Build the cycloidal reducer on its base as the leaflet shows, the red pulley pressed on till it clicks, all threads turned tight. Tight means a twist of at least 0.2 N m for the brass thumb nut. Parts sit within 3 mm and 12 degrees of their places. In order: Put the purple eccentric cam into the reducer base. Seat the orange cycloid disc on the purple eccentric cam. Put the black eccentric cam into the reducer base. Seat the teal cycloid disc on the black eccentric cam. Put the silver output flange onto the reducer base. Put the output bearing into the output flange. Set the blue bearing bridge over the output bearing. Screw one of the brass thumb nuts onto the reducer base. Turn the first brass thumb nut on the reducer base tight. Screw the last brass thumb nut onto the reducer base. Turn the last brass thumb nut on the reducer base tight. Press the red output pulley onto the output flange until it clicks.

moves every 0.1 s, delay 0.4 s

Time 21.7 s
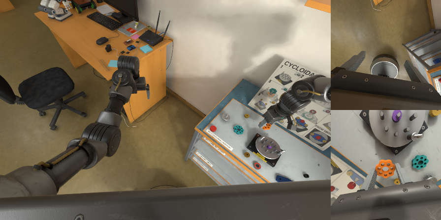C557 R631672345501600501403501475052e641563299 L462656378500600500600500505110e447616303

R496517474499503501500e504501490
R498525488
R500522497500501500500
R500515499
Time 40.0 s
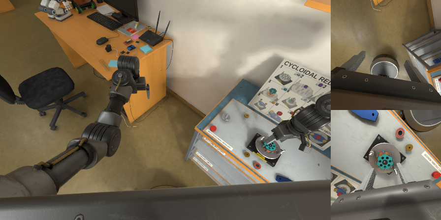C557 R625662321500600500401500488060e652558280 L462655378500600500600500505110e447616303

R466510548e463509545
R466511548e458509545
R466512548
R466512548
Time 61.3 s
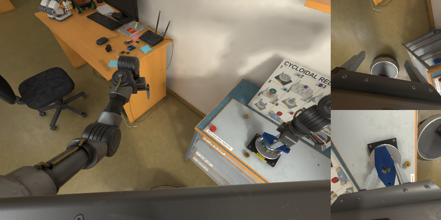C557 R626664319500600500430500428048e653559277 L462656378500600500600500505110e447616303

hold
hold
hold
hold
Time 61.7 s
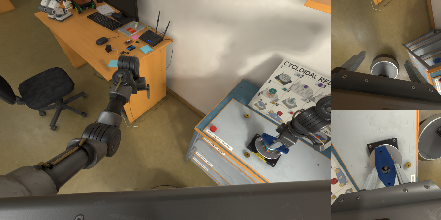C557 R626665319500600500430500428048e653560277 L462656378500600500600500505110e447616303

R500504500
R500508500
R500510500
R500509500
R499507500
R499504500501500500510
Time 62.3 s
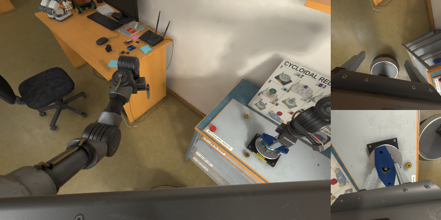C557 R626666319500600500430500428048e653560277 L462656378500600500600500505110e447616303

hold
hold
hold
hold
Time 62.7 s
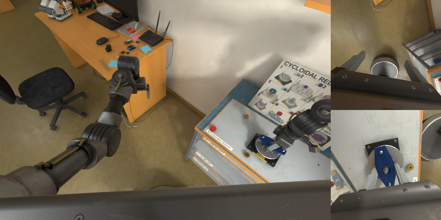C557 R626670319500600500430500428048e652562279 L462656378500600500600500505110e447616303

hold
R500492499
R499484499
R495477498500495499500
R488477497500488499488
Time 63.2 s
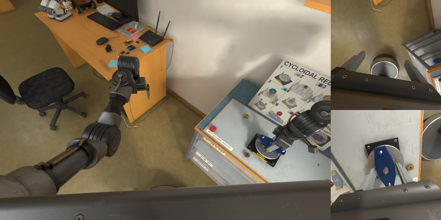C557 R626671319500600500430500428058e652562278 L462656378500600500600500505110e447616303

R474486493500473500500
R461499489499458500500
R455517487499448500500
R458530488499447500500e485521527
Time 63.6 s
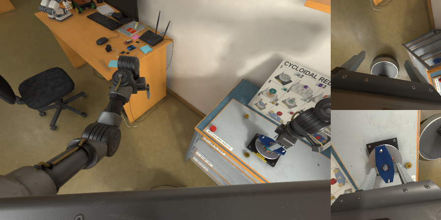C557 R625665318500600501432500427058e653560277 L462656378500600500600500505110e447616303

R468537490500456500500e484522525
R479536493500469500500
R490527496500484500500
R497516498
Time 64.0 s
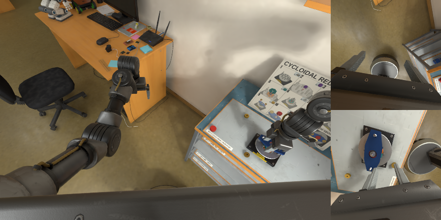C557 R612664315500600500479500402046e651562282 L462656378500600500600500505110e447616303

R500507500
hold
hold
hold
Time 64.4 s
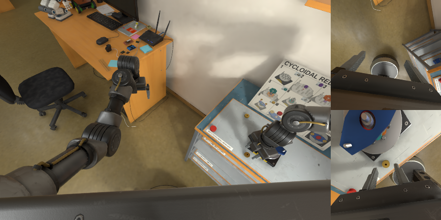C557 R602678311501600500527499404046e645570290 L462656378500600500600500505110e447616303

R500508500
R500515500
R500518500
R500515500
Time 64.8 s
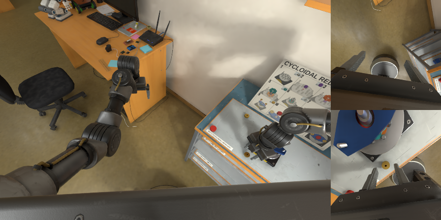C557 R602680311500600500527500404046e645571290 L462656378500600500600500505110e447616303

R499509500
hold
hold
R500499500500500500460
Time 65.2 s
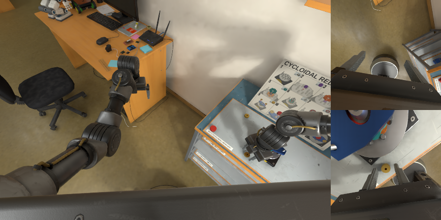C557 R602686312500600500527500404046e643574291 L462655378500600500600500505110e447616303

R500499500500500500460
R500500500500500500460
R500500500500500500473
hold
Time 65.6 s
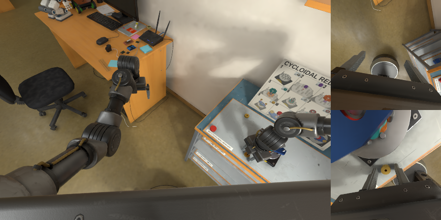C557 R602687311500600500527500404046e643575291 L462655378500600500600500505110e447616303

hold
R500494500
R500487500
R502479500500501500500
R505474499500502500500
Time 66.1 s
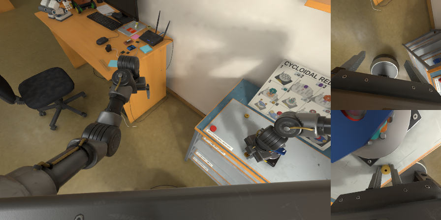C557 R602687312500600500527500404024e643575291 L462656378500600500600500505110e447616303

R512469499500504500500
R519467499500507500500
R529465499500509500500
R539465498500510500500
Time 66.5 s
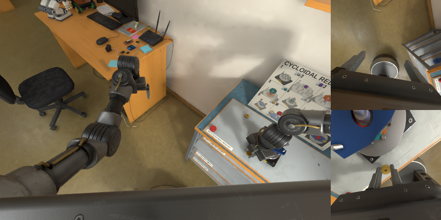C557 R602681312500600500526500403024e644573290 L462656378500600500600500505110e447616303

R548470497500511500500
R550480497499511500500
R545492498499509500500
R535502499500506500500
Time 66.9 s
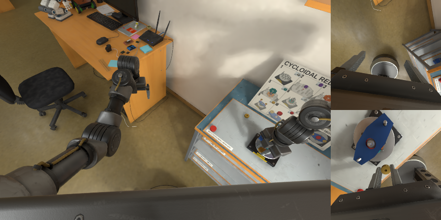C557 R612667311500600500516500401024e651564282 L462656378500600500600500505110e447616303

R520507500500504499500
R508508500
R501505500
R500502500
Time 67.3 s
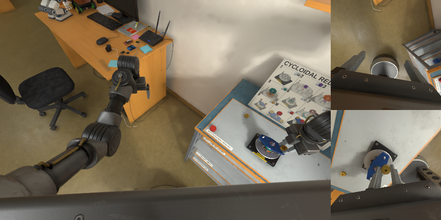C557 R631660310500600500501500400024e656556268 L462655378500600500600500505110e447616303

hold
hold
R500501500501496501500
R500503500501493501500
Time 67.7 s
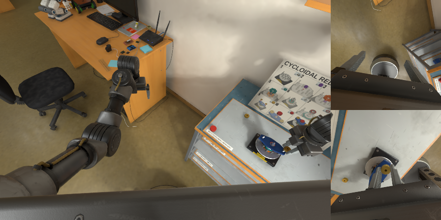C557 R635662310500600500499500400024e657556267 L462656378500600500600500505110e447616303

R500504499500495500500
R499504500
R500504500
R500503500
hold
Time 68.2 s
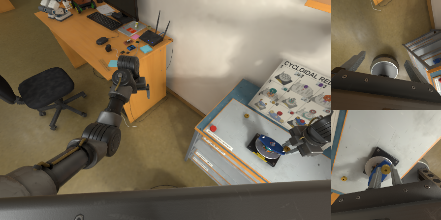C557 R635663310500600500504500400024e657556266 L462656378500600500600500505110e447616303

R500500500
hold
hold
R500502500
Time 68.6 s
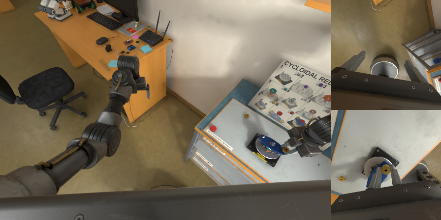C557 R635665310500600500505500400024e656557267 L462656378500600500600500505110e447616303

R500503500
R500504500
R500503500500504500500
R500502500500524500500
R500502500500547500500e500498502
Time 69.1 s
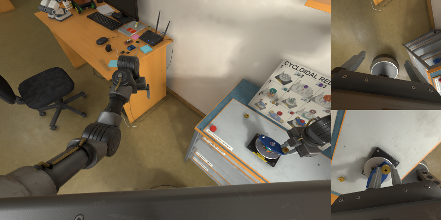C557 R635666310500600500505500400024e656557268 L462656378500600500600500505110e447616303

R500502500500559500500
R500502500500562500500
R500502500500561500500
R500502500500562500500
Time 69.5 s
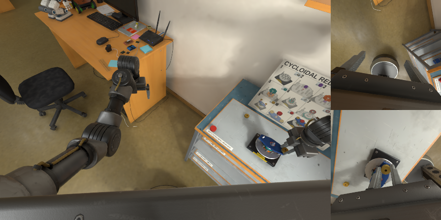C557 R635666310500600500483500401024e656558268 L462656378500600500600500505110e447616303

R500502499500562500500
R500502499500562501500
R500502499500563501500
R500502499500563500500
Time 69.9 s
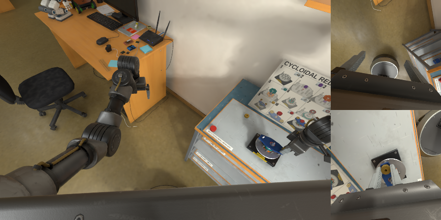C557 R635666310500600500413500451024e656557268 L462656378500600500600500505110e447616303

R500502499499562500500
R499502499500562501500
R499502499500562501500e500499501
R499502499499563501500
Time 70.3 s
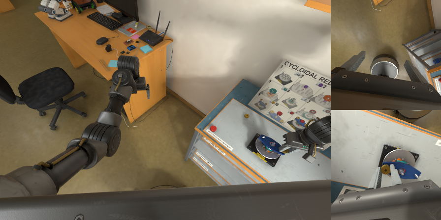C557 R635666310500600500407500537024e656558268 L462656378500600500600500505110e447616303

R499502499499563501500
R499502499500562500500
R499502499500561500500
R499502500499562501500
